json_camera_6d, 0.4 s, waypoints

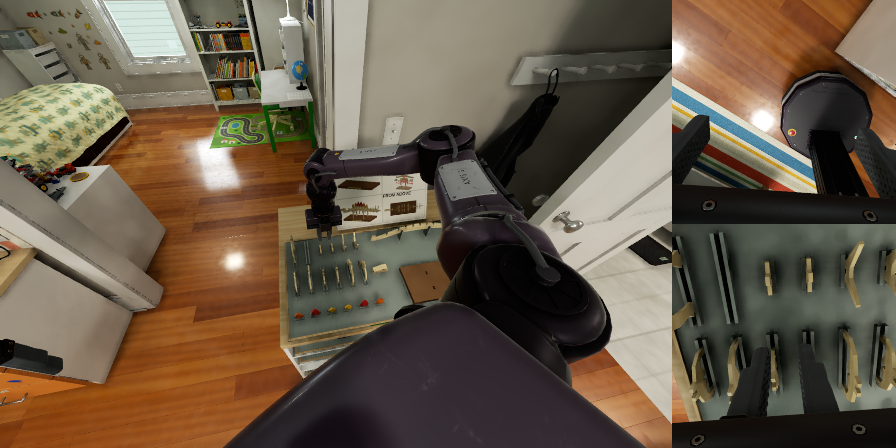R -40 43 779, 0 67 74, 98 -13 13, 20. L -447 227 289, 0 67 74, 77 -48 43, 110. Base. Head -40 48. Camera 1587, 0 -67 -75
{"right": {"position": [-0.040, 0.043, 0.779], "rotation": [-0.184, -0.729, 0.659, 0.983, -0.134, 0.127], "gripper": 0.020}, "left": {"position": [-0.447, 0.227, 0.289], "rotation": [-0.642, -0.572, 0.511, 0.766, -0.477, 0.430], "gripper": 0.110}, "base": [0.000, 0.000, 0.000], "head": [-0.697, 0.839]}

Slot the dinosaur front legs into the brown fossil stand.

{"right": {"position": [-0.167, 0.038, 0.801], "rotation": [-0.184, -0.733, 0.655, 0.983, -0.135, 0.125], "gripper": 0.020}, "left": {"position": [-0.448, 0.228, 0.288], "rotation": [-0.642, -0.572, 0.510, 0.767, -0.478, 0.429], "gripper": 0.110}, "base": [0.000, 0.000, 0.000], "head": [-0.696, 0.839]}
